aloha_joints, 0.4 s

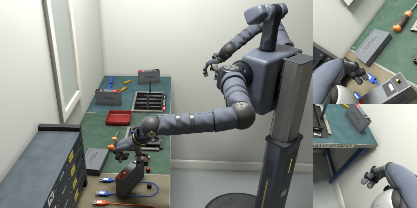R joints -58 143 52 129 59 -62 101, 478 -129 151, 0 0 -100, 100 0 0, 60, tips 15 10 124, 24 84 125, 6 85 125, -10 40 66, -21 39 60. L joints 91 139 -96 88 111 -53 -37, 114 734 123, 1 0 -100, -93 -38 -1, 60, tips 15 -10 125, 24 -84 125, 6 -84 125, -10 -40 66, -21 -39 60. Torso joints 714. Base. Camera -730 1294 874, 69 -57 -45, -63 -77 0
[1.584, 2.432, -1.679, 1.539, 1.943, -0.918, -0.649, 0.62, 0.015, -0.010, 0.125, 0.024, -0.084, 0.125, 0.006, -0.084, 0.125, -0.010, -0.040, 0.066, -0.021, -0.039, 0.060, -1.011, 2.492, 0.911, 2.243, 1.025, -1.084, 1.756, 0.62, 0.015, 0.010, 0.124, 0.024, 0.084, 0.125, 0.006, 0.085, 0.125, -0.010, 0.040, 0.066, -0.021, 0.039, 0.060, 0.714, 0.000, 0.000, 0.000]

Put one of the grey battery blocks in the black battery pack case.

[1.600, 2.433, -1.708, 1.534, 1.937, -0.902, -0.659, 0.55, 0.015, -0.014, 0.125, 0.024, -0.079, 0.125, 0.006, -0.079, 0.125, -0.010, -0.040, 0.066, -0.021, -0.039, 0.060, -1.011, 2.493, 0.912, 2.243, 1.025, -1.085, 1.756, 0.63, 0.015, 0.009, 0.124, 0.023, 0.085, 0.125, 0.006, 0.084, 0.125, -0.010, 0.041, 0.066, -0.021, 0.039, 0.059, 0.714, 0.000, 0.000, 0.000]
